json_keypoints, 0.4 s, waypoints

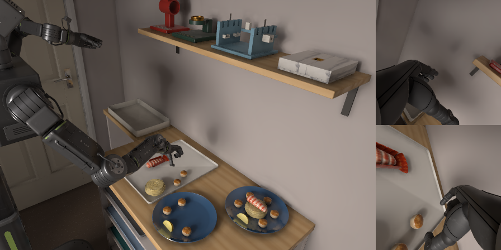R 614 -232 96, 24 -31 -92, 89 45 8, 39, tips 13 4 97, 13 75 97, 5 37 62, -8 34 55, -18 33 50. L 468 181 605, 76 -54 -36, -54 -84 11, 81, tips 13 10 103, 18 -89 104, 3 -89 105, -11 -90 102, -24 -88 86. Base. Camera -47 -1069 903, 57 66 -49, 76 -64 3
{"right": {"points": [584.6, -194.4, 206.3, 587.2, -245.0, 93.6, 639.8, -218.3, 98.3], "thumb": [12.7, 4.0, 96.6], "index": [12.8, 74.7, 97.1], "middle": [5.4, 36.9, 62.0], "ring": [-8.2, 34.3, 55.3], "little": [-17.6, 33.1, 50.2]}, "left": {"points": [376.4, 245.5, 648.3, 441.0, 139.0, 610.5, 494.9, 223.2, 599.3], "thumb": [12.6, 10.3, 103.3], "index": [17.8, -89.0, 104.3], "middle": [3.3, -89.5, 105.3], "ring": [-10.6, -90.1, 102.1], "little": [-23.6, -87.9, 85.7]}, "base": [0.0, 0.0, 0.000]}

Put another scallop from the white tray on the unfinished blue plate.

{"right": {"points": [598.9, -178.8, 195.2, 598.6, -232.5, 83.9, 653.6, -211.5, 89.3], "thumb": [13.2, 3.3, 96.1], "middle": [5.4, 36.9, 62.1], "ring": [-8.3, 34.3, 54.8], "little": [-17.8, 33.2, 49.9]}, "left": {"points": [376.3, 245.9, 648.2, 440.8, 139.4, 610.5, 494.8, 223.6, 599.2]}}
